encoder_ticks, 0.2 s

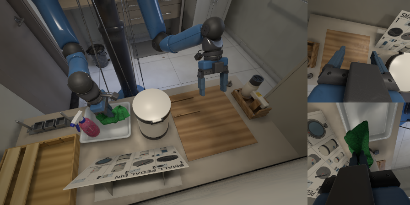R joints -23 27 84 9 -106 116, 546 22 997, 1 16 -99, -100 0 -1, 10. L joints 34 20 109 16 -97 -22, 562 474 1112, 57 6 -82, 11 -99 0, 80. Torso joints 786. Base. Camera 892 220 1560, -56 2 -83, 10 99 -5
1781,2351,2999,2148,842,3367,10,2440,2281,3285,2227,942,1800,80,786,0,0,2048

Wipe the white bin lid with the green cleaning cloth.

1767,2295,2994,2109,888,3364,5,2440,2280,3286,2227,942,1800,80,786,0,0,2048
